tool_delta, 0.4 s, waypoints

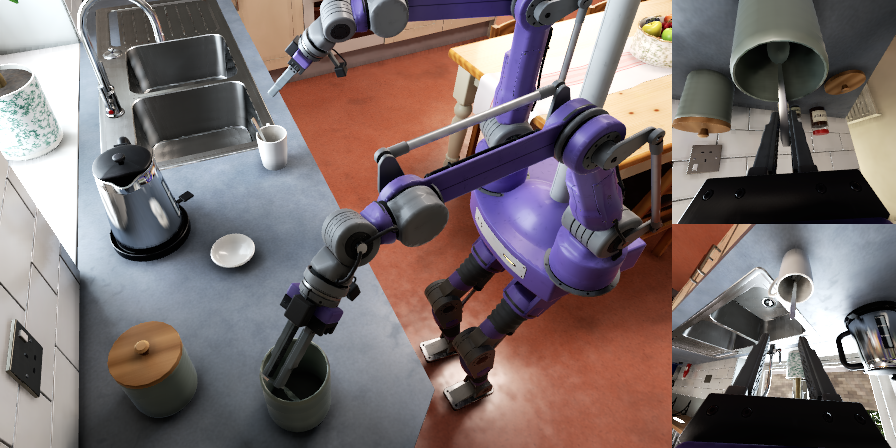R -144 606 1025, -61 76 20, -31 0 -95, 42. L -94 675 322, -47 70 -54, 75 0 -66, 12. Camera 839, 0 73 68, 100 1 0

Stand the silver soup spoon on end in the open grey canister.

R500500500 L514500514499501501530
